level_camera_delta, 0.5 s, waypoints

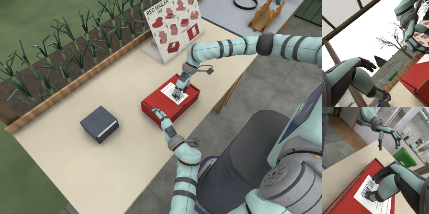R 112 724 536, 2 100 -3, -69 0 -72, 33, tips 13 17 105, 18 62 105, 4 62 105. L 7 680 379, -48 58 66, 34 82 -47, 70, tips 13 2 104, 18 -80 105, 4 -80 105. Base. Camera 829, 2 84 54, 100 -3 0

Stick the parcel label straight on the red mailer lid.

R541462546499512503537t500482500i500518500m500518500 L501499499500500500499t500500500i500500500m500500500 B500500500
